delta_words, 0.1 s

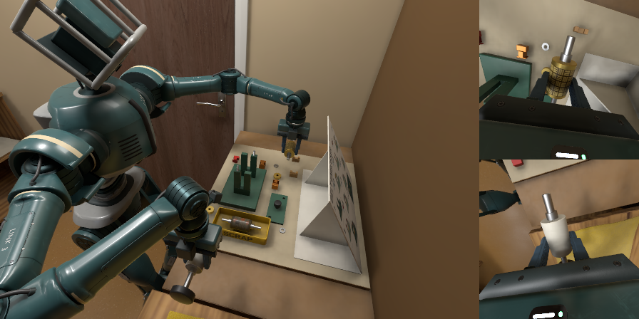R -87 539 303, 0 100 0, 96 0 -26, 39. L 206 580 784, 0 100 0, 97 0 -26, 39. Base. Camera 715, 1 63 78, 100 -2 0

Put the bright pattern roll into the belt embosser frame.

R left 1 up 1 tipaway 0 close 8 L left 46 up 25 near 24 tipaway 0 close 10
